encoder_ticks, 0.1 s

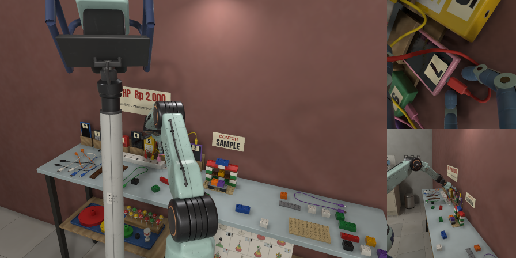R joints -27 47 71 -77 28 96, 737 264 162, 79 -8 -61, 60 -10 79, 78, tips 0 -92 143, 23 12 145, -20 10 142. Torso joints 282. Base. Camera -644 -75 829, 91 12 -39, 14 -99 4
1742,2583,2851,1171,2366,3143,78,0,-92,143,23,12,145,-20,10,142,282,0,0,2048

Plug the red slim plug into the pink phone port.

1746,2592,2776,1386,2409,2935,92,0,-92,143,28,18,146,-28,17,145,282,0,0,2048
